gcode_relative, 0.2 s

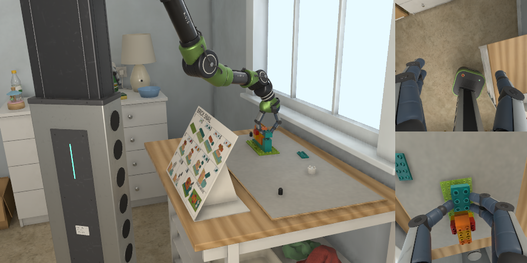R 514 -530 112, -5 8 -100, -39 92 10, 25, tips 0 -20 144, 12 22 146, -12 22 146. L 476 220 331, 19 10 -98, 19 -98 -6, 126, tips 0 75 145, 12 -74 147, -12 -74 147. Base. Camera -1126 -646 634, 92 24 -30, 24 -97 -4

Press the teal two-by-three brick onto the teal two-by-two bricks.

T1 G91 G1 X0.6 Y0.3 Z-4.7 A0.1 B-0.2 C0.3 S10.3
